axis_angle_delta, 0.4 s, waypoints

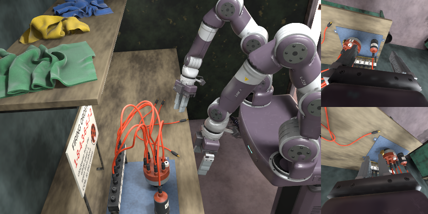R 384 -236 1076, 30 25 -92, -64 77 0, 24. L 339 113 1101, 26 0 -97, 0 100 0, 94. Base. Camera 452 795 1831, 1 -81 -58, -100 3 -6

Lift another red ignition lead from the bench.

right position: 0.0 0.2 0.0
left position: 0.0 0.2 0.0; rotation: -0.39 -0.67 -0.63 0.5
base: 0.3 -3.5 0.0
